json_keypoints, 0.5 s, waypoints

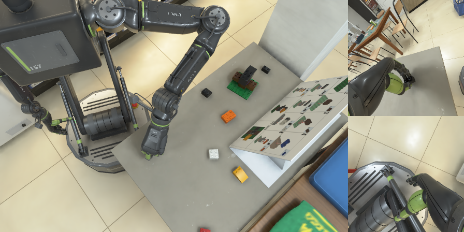R 8 -187 380, 2 78 -63, 27 -61 -74, 96, tips 15 -12 123, 21 106 124, 4 106 125, -13 107 122, -28 104 102. L 387 228 772, 1 0 -100, -77 64 -1, 10, tips 15 -33 124, 24 -57 126, 7 -59 125, -10 -40 60, -21 -40 54. Base. Camera 650 244 1624, -39 10 -92, 29 96 -2
{"right": {"points": [6.4, -279.8, 455.6, -7.5, -151.2, 423.2, 24.3, -221.9, 336.9], "thumb": [14.9, -12.1, 123.1], "index": [21.1, 105.7, 124.2], "middle": [3.9, 106.3, 125.3], "ring": [-12.5, 106.7, 121.6], "little": [-28.2, 104.4, 102.2]}, "left": {"points": [386.3, 228.7, 891.8, 375.3, 237.8, 771.7, 398.6, 218.5, 771.9], "thumb": [14.7, -32.7, 124.1], "index": [24.4, -57.0, 125.5], "middle": [7.1, -58.9, 125.2], "ring": [-9.7, -40.0, 59.9], "little": [-21.1, -39.5, 54.2]}, "base": [0.0, 0.0, 0.000]}

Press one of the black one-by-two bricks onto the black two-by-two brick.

{"right": {"points": [6.4, -280.9, 454.4, -7.8, -152.0, 423.3, 25.0, -221.6, 336.5], "thumb": [14.9, -12.0, 123.1], "index": [21.1, 105.6, 124.3], "ring": [-12.6, 106.7, 121.6]}, "left": {"points": [386.3, 228.6, 914.8, 379.3, 234.6, 794.8, 394.8, 221.9, 794.9], "thumb": [17.6, -53.0, 116.7], "index": [21.4, -47.0, 121.5], "middle": [6.1, -49.3, 121.1], "ring": [-10.6, -42.5, 55.8], "little": [-21.7, -42.2, 50.6]}, "base": [0.2, 0.6, 0.001]}
